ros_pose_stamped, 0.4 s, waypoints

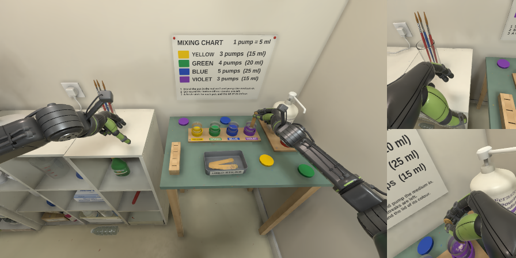R 694 -298 120, 66 59 -46, 70 -71 10, 0, tips 14 40 124, 23 53 124, 6 51 125, -10 43 56, -22 42 51. L 500 245 194, 23 -40 -89, -86 -51 0, 80, tips 15 1 124, 24 -94 125, 6 -94 125, -10 -40 66, -21 -39 60. Base. Head 0 43. Camera 106 0 578, 73 0 -68, 0 -100 0
right_pose: {position: {x: 0.6938, y: -0.2983, z: 0.1203}, orientation: {x: -0.781, y: -0.349, z: -0.494, w: 0.155}}
right_gripper: {position: 0.0000}
right_thumb: {thumb_x: 0.0143, thumb_y: 0.0399, thumb_z: 0.1239}
right_index: {index_x: 0.0228, index_y: 0.0526, index_z: 0.1244}
right_middle: {middle_x: 0.0059, middle_y: 0.0511, middle_z: 0.1254}
right_ring: {ring_x: -0.0104, ring_y: 0.0430, ring_z: 0.0563}
right_little: {little_x: -0.0218, little_y: 0.0416, little_z: 0.0511}
left_pose: {position: {x: 0.5001, y: 0.2452, z: 0.1941}, orientation: {x: 0.843, y: -0.482, z: 0.207, w: 0.119}}
left_gripper: {position: 0.0795}
left_thumb: {thumb_x: 0.0150, thumb_y: 0.0005, thumb_z: 0.1244}
left_index: {index_x: 0.0242, index_y: -0.0939, index_z: 0.1251}
left_middle: {middle_x: 0.0064, middle_y: -0.0942, middle_z: 0.1255}
left_ring: {ring_x: -0.0100, ring_y: -0.0402, ring_z: 0.0660}
left_little: {little_x: -0.0213, little_y: -0.0389, little_z: 0.0596}
base: {forward: 0.0000, left: 0.0000, turn_left: 0.000}
head: {pan: 0.001, tilt: 0.750}

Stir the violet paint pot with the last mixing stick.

right_pose: {position: {x: 0.6758, y: -0.2841, z: 0.1214}, orientation: {x: -0.781, y: -0.349, z: -0.494, w: 0.154}}
right_thumb: {thumb_x: 0.0143, thumb_y: 0.0520, thumb_z: 0.1193}
right_index: {index_x: 0.0218, index_y: 0.0476, index_z: 0.1223}
right_middle: {middle_x: 0.0053, middle_y: 0.0439, middle_z: 0.1218}
right_ring: {ring_x: -0.0107, ring_y: 0.0425, ring_z: 0.0557}
right_little: {little_x: -0.0214, little_y: 0.0416, little_z: 0.0511}
left_pose: {position: {x: 0.4992, y: 0.2460, z: 0.1942}, orientation: {x: 0.843, y: -0.481, z: 0.208, w: 0.120}}
left_gripper: {position: 0.0797}
left_thumb: {thumb_x: 0.0151, thumb_y: 0.0010, thumb_z: 0.1243}
left_index: {index_x: 0.0242, index_y: -0.0940, index_z: 0.1251}
left_middle: {middle_x: 0.0064, middle_y: -0.0943, middle_z: 0.1255}
left_ring: {ring_x: -0.0100, ring_y: -0.0403, ring_z: 0.0658}
left_little: {little_x: -0.0209, little_y: -0.0389, little_z: 0.0591}
base: {forward: 0.0000, left: 0.0001, turn_left: 0.000}
